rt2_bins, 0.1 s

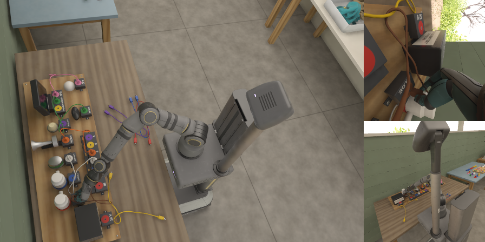R 658 94 75, 66 -18 -73, 26 97 0, 3, tips 15 27 104, 14 49 105, 6 37 53. Base. Camera 539 504 1556, -29 -40 -87, -93 31 17

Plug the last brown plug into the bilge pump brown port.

0 128 127 127 131 142 128 255 128 128 128 128 128 128 128 128 128 128 128 128
